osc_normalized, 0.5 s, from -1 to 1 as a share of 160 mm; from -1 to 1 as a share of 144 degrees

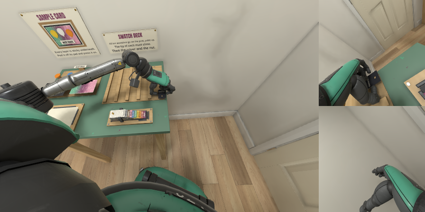R 502 -129 1255, 63 78 -4, 78 -62 11, 96, tips 15 -12 123, 21 106 124, 4 106 125, -13 107 122, -28 104 102. L 474 183 810, 0 0 -100, -40 92 0, 24, tips 16 -19 107, 16 -74 108, 6 -44 74, -10 -40 66, -21 -39 59. Base. Head 23 47. Camera 144 31 1244, 50 26 -82, 38 -92 -7

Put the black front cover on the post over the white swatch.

[0.000, 0.000, 0.000, 0.000, 0.000, 0.000, -1.00, 0.000, 0.000, 0.000, 0.000, 0.000, 0.000, 0.000, 0.000, 0.000, 0.000, 0.000, 0.000, 0.000, 0.000, 0.000, 0.004, 0.000, -0.003, 0.000, 0.000, 0.000, 0.60, 0.005, -0.012, -0.003, 0.003, 0.035, -0.006, 0.000, 0.000, 0.000, 0.000, 0.000, 0.000, 0.000, 0.000, 0.000, 0.000, 0.000, 0.000, 0.000, 0.000]
